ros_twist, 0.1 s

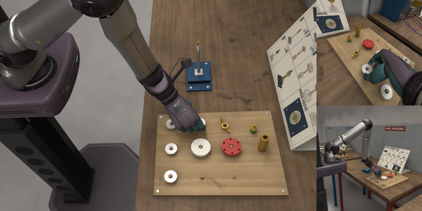R 523 -38 882, 33 18 -93, 48 -88 0, 19, tips 15 23 124, 15 69 125, 7 44 70, -10 40 62, -21 39 56. Base. Camera 519 -558 1689, -13 59 -80, 99 5 -13

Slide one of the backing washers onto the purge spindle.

twist: {linear: {x: 0.000, y: 0.002, z: 0.051}, angular: {x: 0.00, y: 0.00, z: 0.00}}
gripper: {position: 0.004}
thumb: {thumb_x: 0.000, thumb_y: 0.000, thumb_z: 0.000}
index: {index_x: 0.000, index_y: 0.000, index_z: 0.000}
middle: {middle_x: 0.000, middle_y: 0.001, middle_z: -0.018}
ring: {ring_x: 0.000, ring_y: 0.000, ring_z: 0.000}
little: {little_x: 0.000, little_y: 0.000, little_z: 0.000}
cmd_vel: {linear: {x: 0.000, y: 0.000}, angular: {z: 0.00}}
